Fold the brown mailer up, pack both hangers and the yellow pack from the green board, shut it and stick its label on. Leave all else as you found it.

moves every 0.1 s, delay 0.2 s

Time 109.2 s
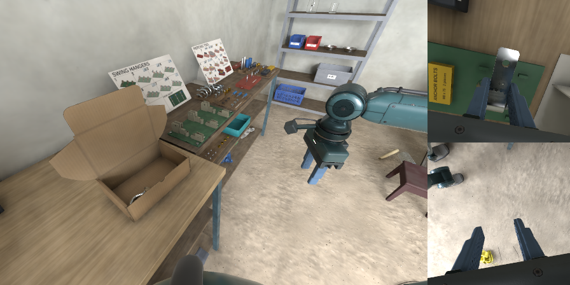C540 R567598333500600500505500600044e623536283 L326604272499600500586500449026e369538211

L549489528500501499500
L550489526500501499500
L551489525500501500500
L552491524500502500500
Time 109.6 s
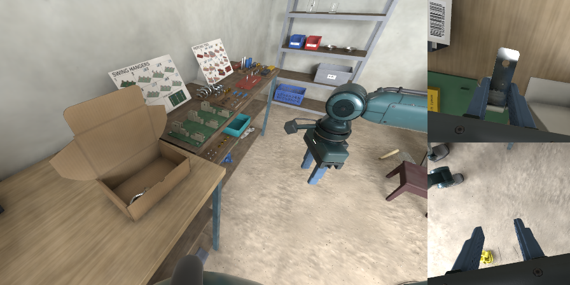C540 R567598333500600500505500600044e623536283 L346600284499600500585500447026e368539213

L552492523
L553492522
L552493520500501499500
L554494519
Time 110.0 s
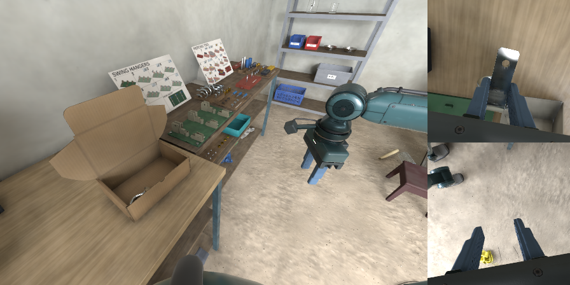C540 R567598333500600500505500600044e624536283 L368596295499600500584501446026e367542220

L554496517500501500500e501508533
L555496517e503506537
L555496517500501500500
L554497518500502499500
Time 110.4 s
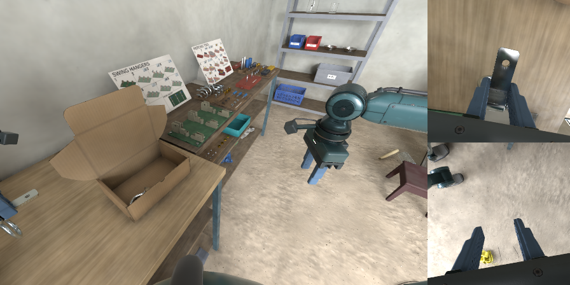C540 R567598333500600500505500600044e624536283 L391594303500600500583500445026e367547232

L553498522
L547499529500501500500
L542500536500501500500
L531501544
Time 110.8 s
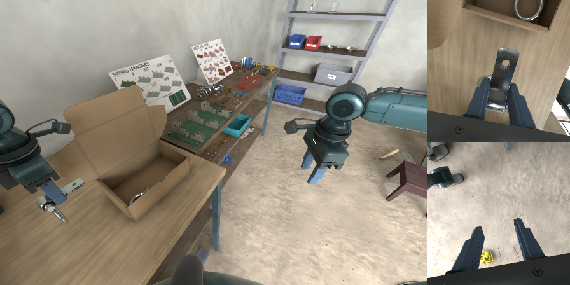C540 R567598333500600500505500600044e624536283 L413592311500600500582500443026e371551251

L522502551501501500500
L514503555e530498541
L510503553501502500500
L504501533
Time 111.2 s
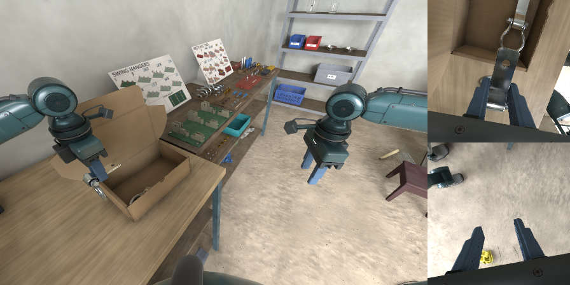C540 R567598333500600500505500600044e623536283 L427593329500600499582500442026e382554273

hold
hold
L499500499
hold
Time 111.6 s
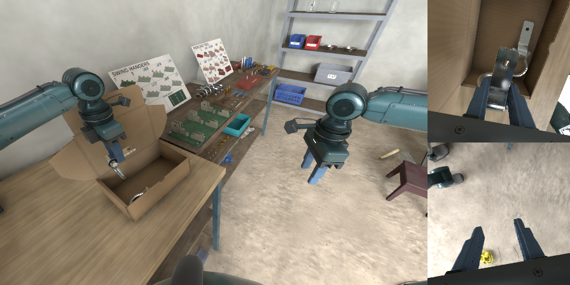C540 R567598333500600500505500600044e623536283 L430594344500600500581500441026e390553282

hold
hold
L495515499
L491532498
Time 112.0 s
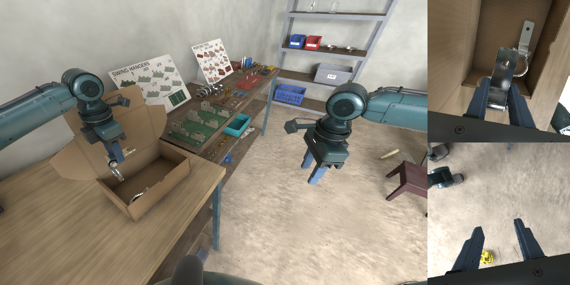C540 R567598333500600500505500600044e623536283 L430594344500600500581501441026e390553282

L491541497
L495540499500499500500
L501539504
L507536510
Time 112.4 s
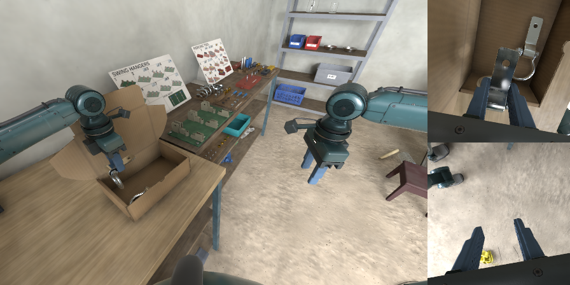C540 R567598333500600500505500600044e624536283 L427605343500600500581500441026e389557279

L514529518
L519525524
L517535522
L513537519500500499504e524512513
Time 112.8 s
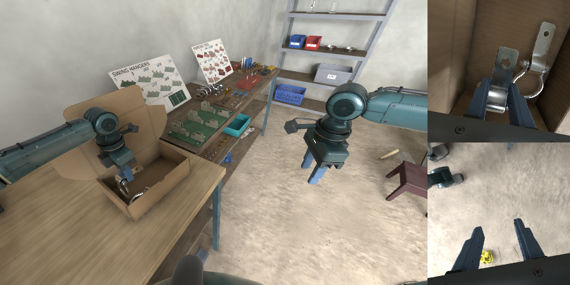C540 R567598333500600500505500600044e623536283 L430618348499600500581501442026e393563283

L509526512e518507510
L506517506
L502508502
L500502500500500500512
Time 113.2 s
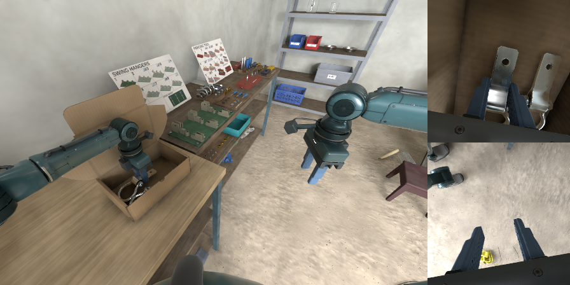C540 R567598333500600500505500600044e624536283 L435632356500600499581500442026e404568289

L500499500
hold
hold
hold
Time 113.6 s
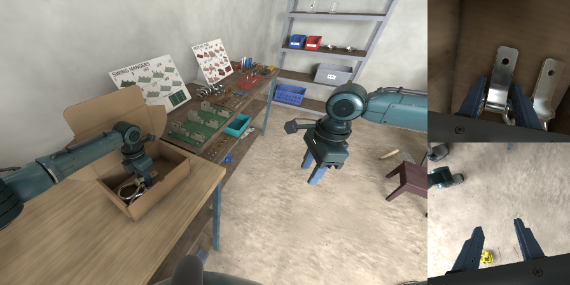C540 R567598333500600500505500600044e624536283 L436635356500600500581500442038e405569289

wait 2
L502478499
L505456497
L509446494
L510451488500500500503
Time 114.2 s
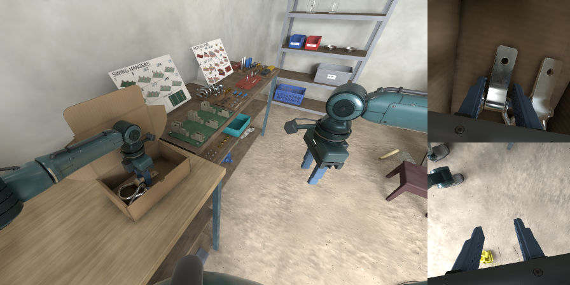C540 R567598333500600500505500600044e624536283 L436631356500600499581500441038e404568289

L500462475500499501500
L487473461500497501504e467489477
L479480455500496501500
L477481453500497501503
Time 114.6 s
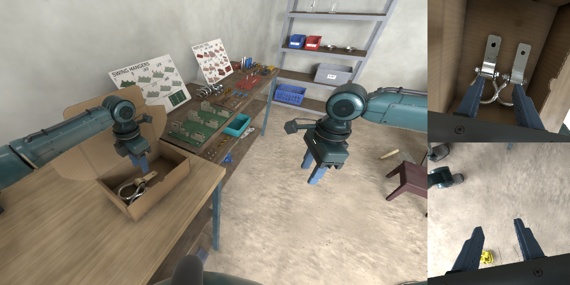C540 R567598333500600500505500600044e623536283 L439611350499600500581501442041e398561287

L476482455499497501500
L473483457499496500500
L467483460499496500500
L462484464500496501505
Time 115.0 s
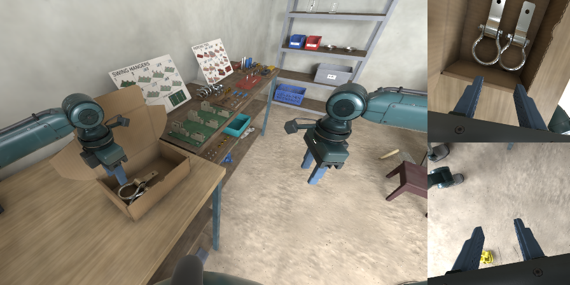C540 R567598333500600500505500600044e623536283 L430602331498600501584503446045e383557273

L457485470500496501500
L454487474499496501500
L451488479499497501500
L449489482500497501504
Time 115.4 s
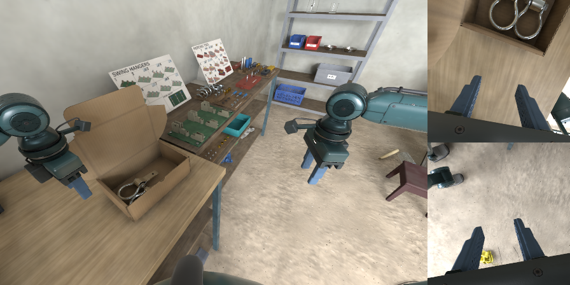C540 R567598333500600500505500600044e623536283 L415595316497600502587504451050e373553255

L448491484500496501500
L449493484500496501500
L448495483500496501500
L449497482500497501505
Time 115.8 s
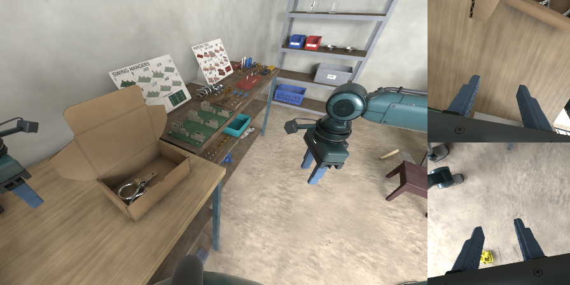C540 R567598333500600500505500600044e624536283 L394590307496600502590505456054e368548238

L451500481500497501500
L450503479500496502500
L451506478501496502500
L452509477501496501504
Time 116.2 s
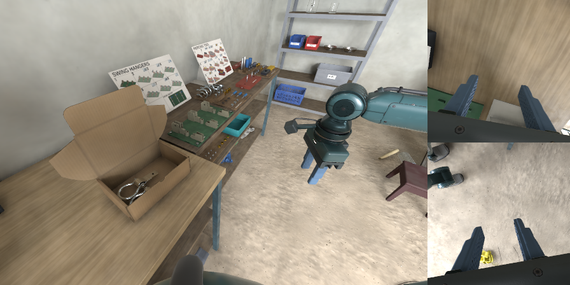C540 R567598333500600500505500600044e624536283 L374589300495600501591505460059e367544225

L452510476500496501500
L453511475500497501500e502496483
L454512473501497501500e503497484
L456512472501496501505
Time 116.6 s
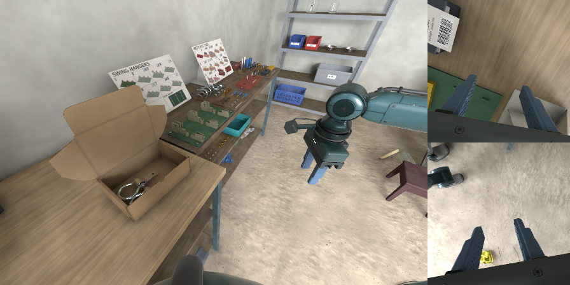C540 R567598333500600500505500600044e623536283 L354592291493600502594507465063e368540215

L457512470500496502500
L458512469500496502500
L459512467500497501500
L460512465500497501504
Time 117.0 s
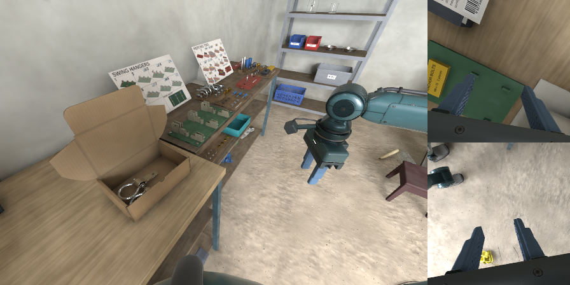C540 R567598333500600500505500600044e624536283 L334597279492600502595508470068e369538209

L461513465501496501500
L461513465501496502503
L462512465500497502500
L462513464500497501500
